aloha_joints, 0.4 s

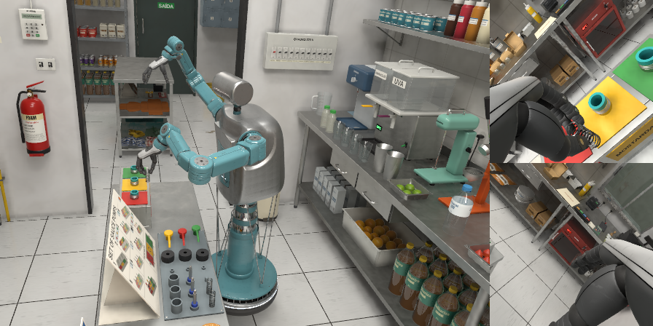R joints 148 70 -81 95 -84 110 -154, 403 -408 487, 0 0 -100, 100 0 0, 96, tips 15 -12 123, 21 106 124, 4 106 125. L joints 93 29 -75 111 54 -91 69, 525 67 198, -1 0 -100, -99 14 1, 12, tips 15 -32 124, 24 -59 125, 7 -59 125. Torso joints 264. Base. Camera 731 1739 1039, -34 -84 -42, -94 34 8
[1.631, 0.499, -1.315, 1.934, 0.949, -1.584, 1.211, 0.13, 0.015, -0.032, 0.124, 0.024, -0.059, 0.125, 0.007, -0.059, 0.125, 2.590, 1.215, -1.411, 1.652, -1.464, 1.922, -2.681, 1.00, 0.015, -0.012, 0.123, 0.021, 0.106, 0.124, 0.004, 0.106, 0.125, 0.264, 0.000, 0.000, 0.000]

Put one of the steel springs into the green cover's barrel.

[1.696, 0.132, -1.355, 1.580, 0.898, -1.645, 1.324, 0.00, 0.017, -0.045, 0.120, 0.022, -0.051, 0.123, 0.006, -0.053, 0.122, 2.587, 1.217, -1.412, 1.654, -1.464, 1.919, -2.680, 1.00, 0.015, -0.012, 0.123, 0.021, 0.106, 0.124, 0.004, 0.106, 0.125, 0.264, 0.000, 0.000, 0.000]
